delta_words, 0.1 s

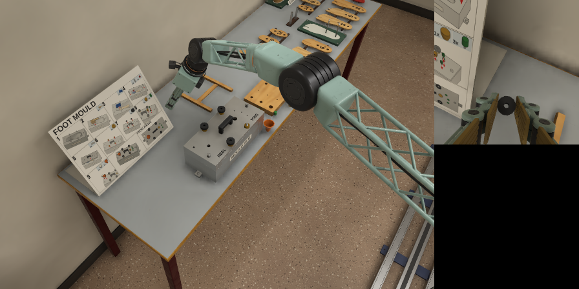R -183 1105 1101, -42 90 15, 32 -1 95, 30. Base. Camera 1187, 0 79 62, 100 -1 0

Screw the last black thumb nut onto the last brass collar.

R right 23 up 46 near 13 ccw 7 close 10 B500500500
